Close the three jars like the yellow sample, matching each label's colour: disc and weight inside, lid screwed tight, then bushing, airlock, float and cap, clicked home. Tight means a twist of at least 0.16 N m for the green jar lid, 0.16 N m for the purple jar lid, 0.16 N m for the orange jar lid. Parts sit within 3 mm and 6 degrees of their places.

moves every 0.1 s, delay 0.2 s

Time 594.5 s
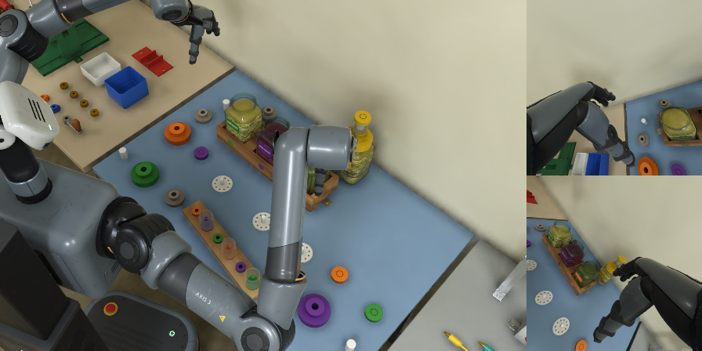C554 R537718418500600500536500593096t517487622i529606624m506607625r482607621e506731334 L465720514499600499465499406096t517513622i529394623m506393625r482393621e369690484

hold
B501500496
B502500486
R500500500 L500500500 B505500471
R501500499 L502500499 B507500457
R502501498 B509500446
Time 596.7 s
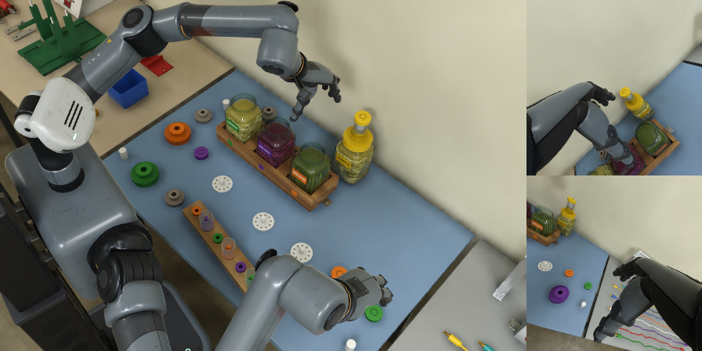C554 R541718343500600500581500559096t517487622i529606623m506607625r482607621e469731289 L533720462499600500419499441096t517513622i529394623m506393625r482393621e436690490

hold
hold
hold
Lr500502501
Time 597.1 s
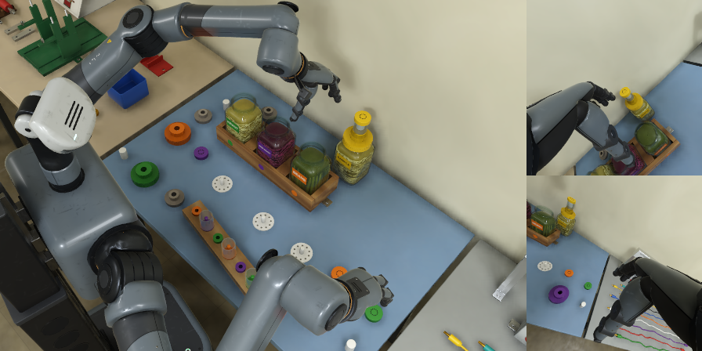C554 R541718343500600500581500559096t517487622i529606623m506607625r482607621e469731290 L533720462499600500419499441096t517513622i529394623m506393625r482393621e436690490

Lr502525501
Lr505554485
Lr504558459
Lr502537448
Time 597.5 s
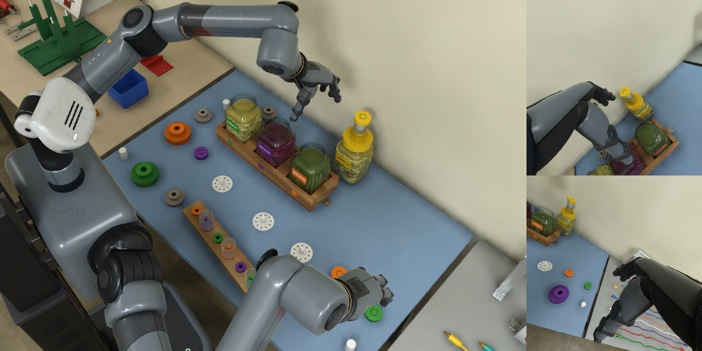C554 R541718343500600500581500559096t517487622i529606623m506607625r482607621e469731290 L533720462499600500419499441096t517513622i529394623m506393625r484410623e436690490

hold
hold
Lr500500495
L497500500t500497501i500503501m500503500
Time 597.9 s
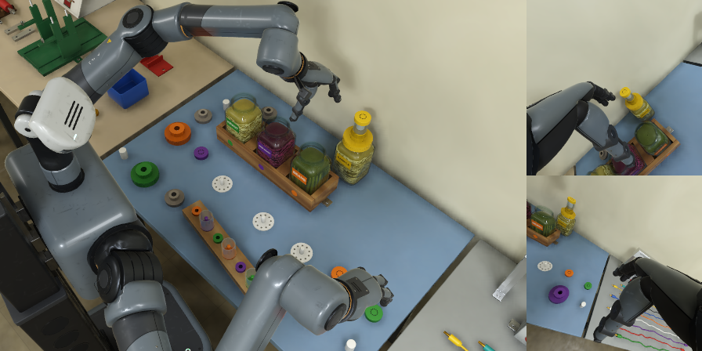C554 R541718343500600500581500559096t517487622i529606623m506607625r482607621e469731289 L533720462499600500419499441096t517513622i529394623m506393625r487460569e436690490

L489502500t500492502i499508501m500509500
L478505501t500488502i499511501m500512500
L465512501t500490501i499512500m500512500
L457520501t500489500i499511500m500512500
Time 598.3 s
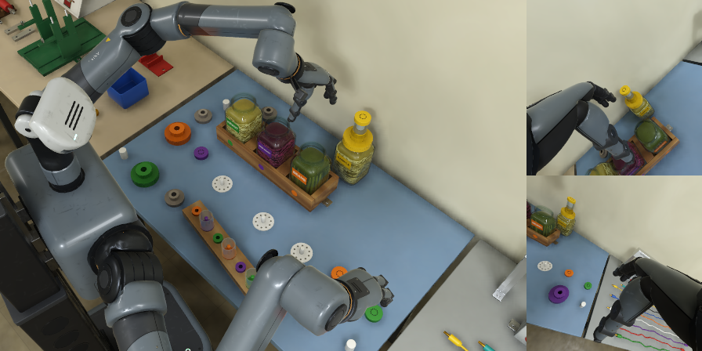C554 R541718343500600500581500559096t517487622i529606623m506607625r482607621e469731289 L530720462499600500419499441091t517507623i528401625m506399625r487459567e435690492

L454528500t500491500i499511500m500512500
L455533500t500490500i499512500m500512500
L458537500t500490500i499511500m500512500
L460539500t500491500i499512500m500512500
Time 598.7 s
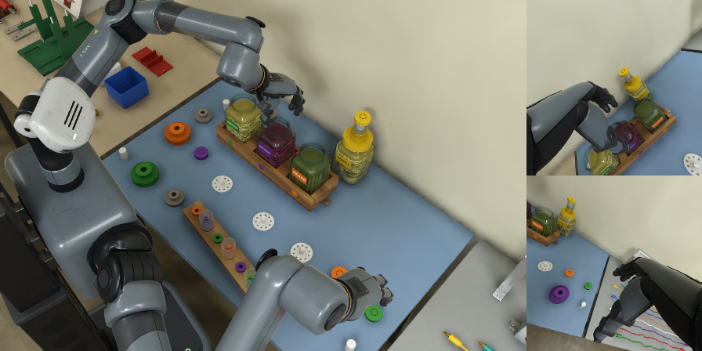C554 R541718343500600500581500559096t517487622i529606623m506607625r482607621e469731289 L511730462500600500419500441062t517494624i527415625m506415625r487459567e424692503

L461541500t500491500i499512500m500512500
L463543500500500500500t500491500i499508500m500511500
L466544500t500490500i499506500m500505500
L468545500t500496500i500502500m500501500
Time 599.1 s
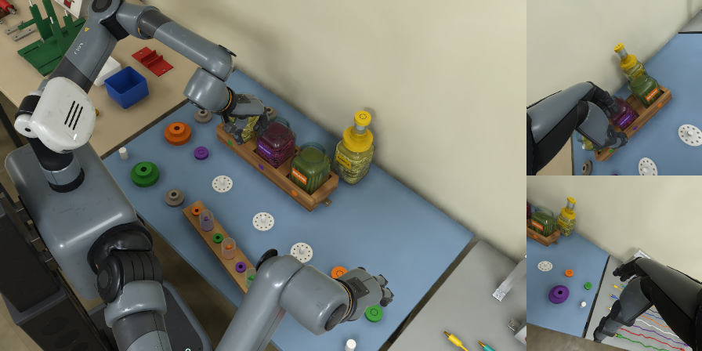C554 R541718343500600500581500559096t517487622i529606623m506607625r482607621e469731289 L494747462500600500419500441036t517483624i526430625m506430625r487459567e413697512

L471547500t501487497i499509498m500508498r500500498
L474548500t500497500i500501500m500501500r500501500
L478549500t500493498i500503499m500503499r500501500
L483546500t501482495i499507498m500507497r500500498
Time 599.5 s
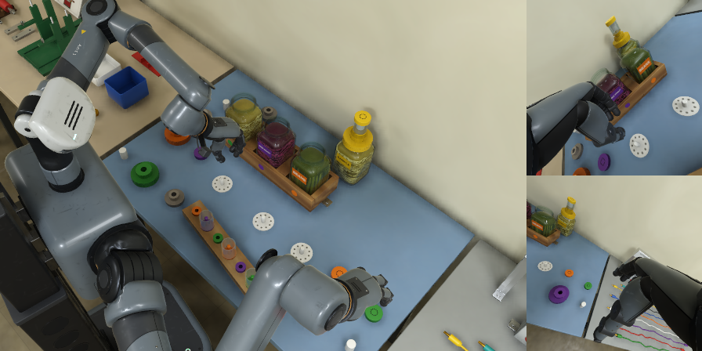C554 R541718343500600500581500559096t517487622i529606623m506607625r482607621e469731289 L480768462500600500419500441017t518471623i525438624m506437624r487460566e406704517

L490537500t499500500i500498500m500498500r500499500
L496525500t499506502
L499512500500499500500m500494502r500500502
L500503500m500498501
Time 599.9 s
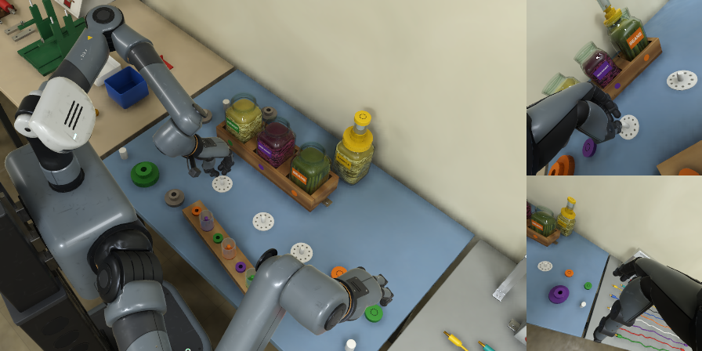C554 R541718343500600500581500559096t517487622i529606623m506607625r482607621e469731289 L474786462500600500419500441009t517464622i525439624m506439623r487460566e405712519

hold
hold
L502506501t500498500i500502500m500503500
L505512503t501496499i500501500m500501499r500500499
L504513503t501492498i500502500m500503499r500500497
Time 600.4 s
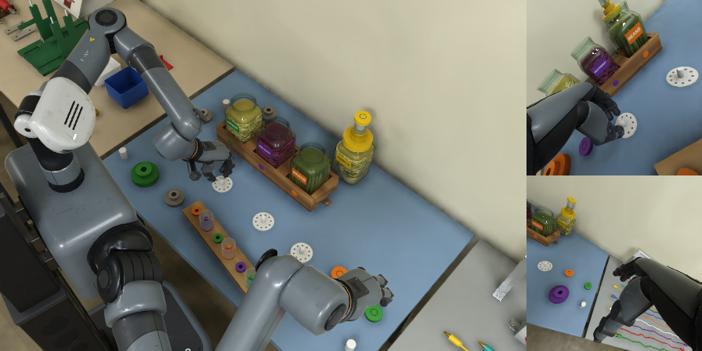C554 R541718343500600500581500559096t517487622i529606623m506607625r482607621e469731289 L474788462500600500420500440019t516471624i525435624m506435625r487460567e406714519

L502511501t500496500i500503500m500504500r500500499
L500508500i500504501m500503501r500500501
L500504500t500499501i500504500m500504501
Lt500497500i500505500m500505500
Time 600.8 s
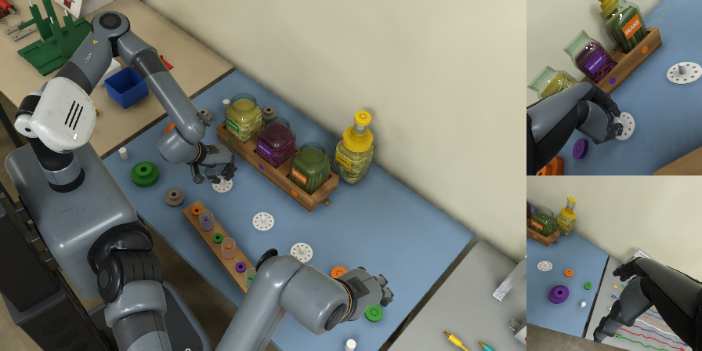C554 R541718343500600500581500559096t517487622i529606623m506607625r482607621e469731289 L475793463500600500420500440011t517465622i525438624m506438624r487460565e407716519

Lt500496500i499506500m500505500
Lt500501500
Lt500498499i500501499m500501499
L500499500t501493498i500502498m500502498r500500499
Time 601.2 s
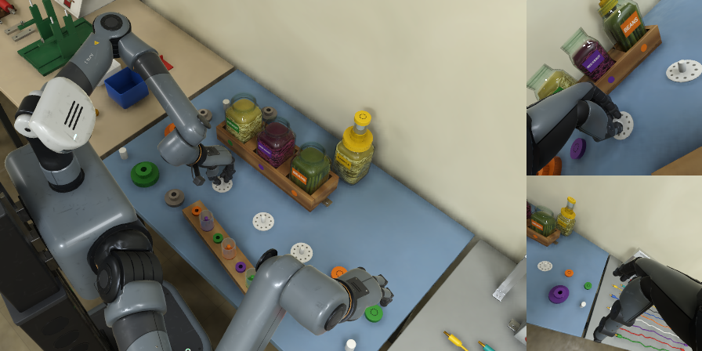C554 R541718343500600500581500559096t517487622i529606623m506607625r482607621e469731289 L475794463500600500420500440005t517464624i524443625m506443625r487460567e407717519

L500497500t501488496i500503498m500504497r500500497
L500491500
L500483501t501491497r500500497
L500475502i500505498m500505498r500500497
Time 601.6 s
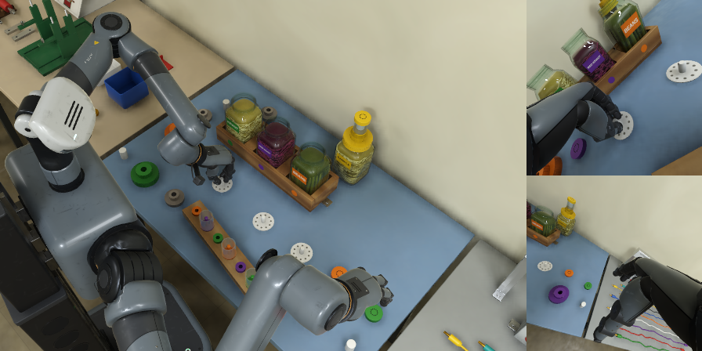C554 R541718343500600500581500559096t517487622i529606623m506607625r482607621e469731289 L475793463500600500420500440003t517463623i524443624m506443624r487460565e407717519

L500472504r500500497
L500482503r500500497
hold
Lr500499497
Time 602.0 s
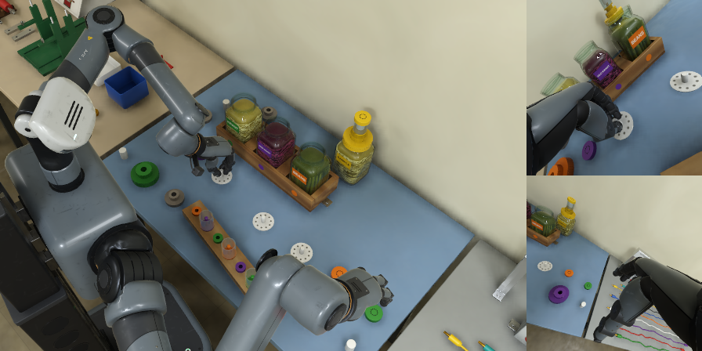C554 R541718343500600500581500559096t517487622i529606623m506607625r482607621e469731289 L476782464500600500420500440002t517463623i524444624m506443624r487460561e404711519

hold
L500499500
L501492503r500499499
L502482507
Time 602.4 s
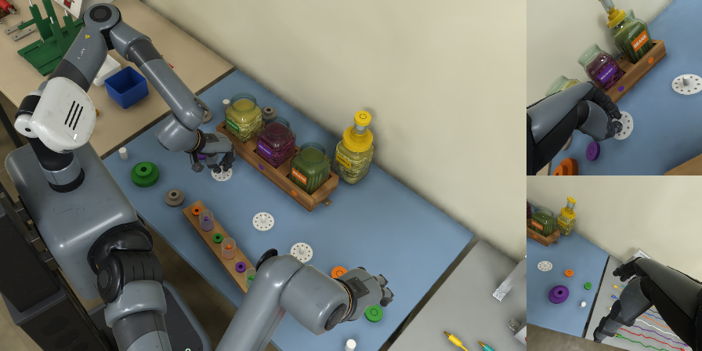C554 R541718343500600500581500559096t517487622i529606623m506607625r482607621e469731289 L476782464500600500420500440002t517463623i524444624m506443624r487459558e404711519

L503471513
L504462518
L505457522
L507457525
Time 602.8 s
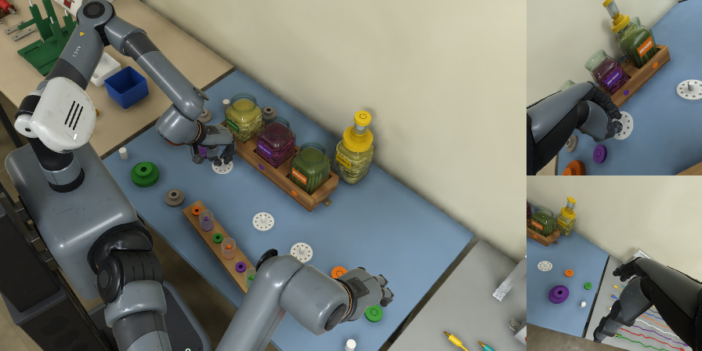C554 R541718343500600500581500559096t517487622i529606623m506607625r482607621e469731289 L477775467500600500420500440002t517463623i524444624m506443624r487458557e399707520

L508459529e477485498
L509463533
L511470539
L512480544
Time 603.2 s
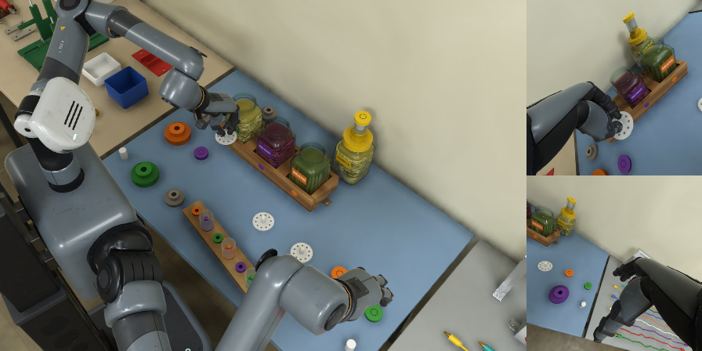C554 R541718343500600500581500559096t517487622i529606623m506607625r482607621e469731289 L480756478500600500420500440002t517463623i524444624m506443624r487458557e389701519

L512492546
L512503544
L510508533
L506508522501500500500
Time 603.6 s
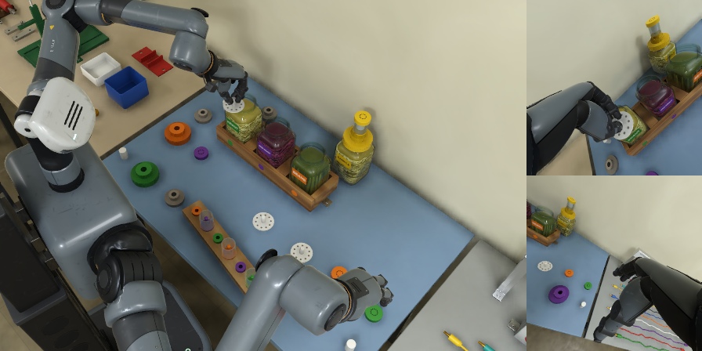C554 R541718343500600500581500559096t517487622i529606623m506607625r482607621e469731289 L485747496500600499420500440002t517463623i524444624m506443624r487458557e383700519

L503504510
hold
hold
hold
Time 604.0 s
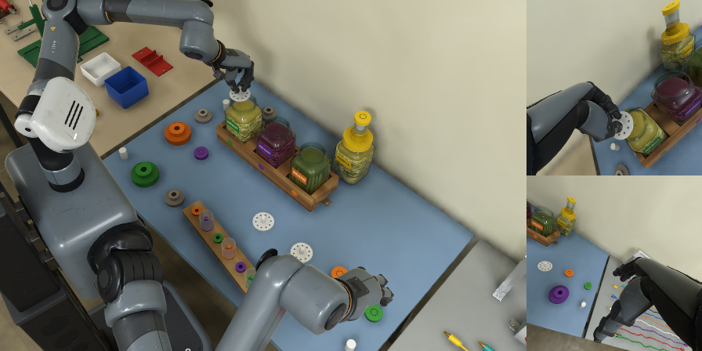C554 R541718343500600500581500559096t517487622i529606623m506607625r482607621e469731289 L488750507500600500420500440002t517463623i524444624m506443624r487458557e382702520

L502501497501500499500
L504502494
L505504493501500499500
L504506494
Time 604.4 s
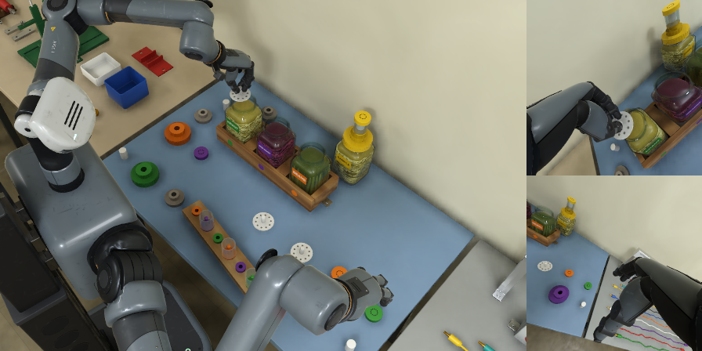C554 R541718343500600500581500559096t517487622i529606623m506607625r482607621e469731289 L488750507500600501420501440002t517463623i524444624m506443624r487458557e382702520

L502508497501500500500
L501510499
L501511499
L500510499
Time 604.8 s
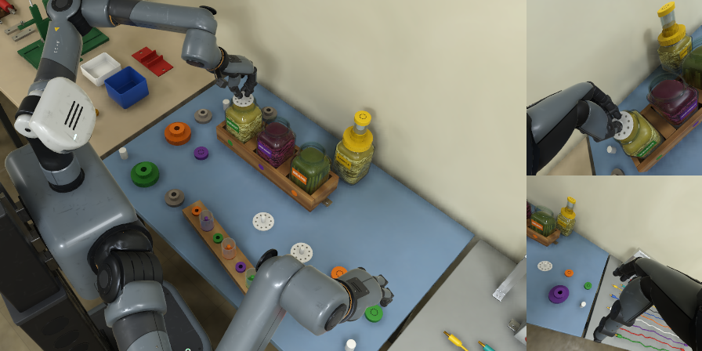C554 R541718343500600500581500559096t517487622i529606623m506607625r482607621e469731289 L490753504501600502420502440002t517463623i524444624m506443624r487458557e385703520

L500509500
L500508501
L499506500
L499504500t500494498i500503499m500504498r500499499
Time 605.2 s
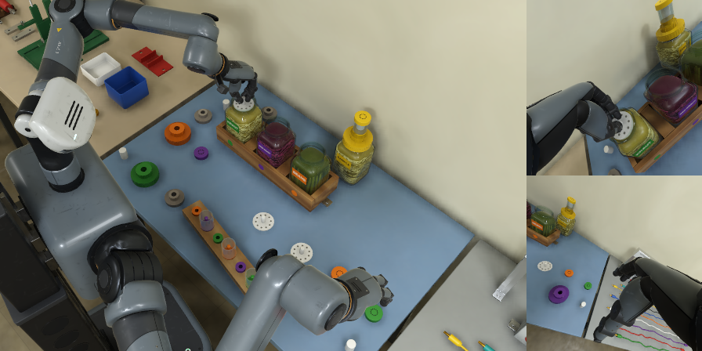C554 R541718343500600500581500559096t517487622i529606623m506607625r482607621e469731289 L490757504501600502420502440002t517463623i524444624m506443624r487458557e385704521

L500502500t500498500i500501500m500501500r500500499
Lt500501500i500499500m500499500r500501500
Lt500501500i500499500m500499500r500501501
Lt500502500i500498500m500498500
